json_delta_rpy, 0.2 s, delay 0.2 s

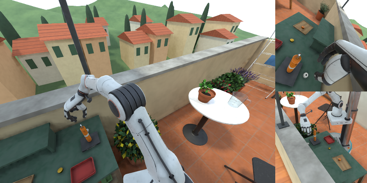R 559 459 960, 0 0 -100, -20 98 0, 37, tips 21 37 176, 33 96 178, 9 96 177, -14 57 94, -30 56 84. Base. Camera 26 141 1565, 77 -16 -62, -20 -98 0

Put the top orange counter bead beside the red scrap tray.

{"arm": {"position": {"x": -33.2, "y": -13.9, "z": 16.9}}}
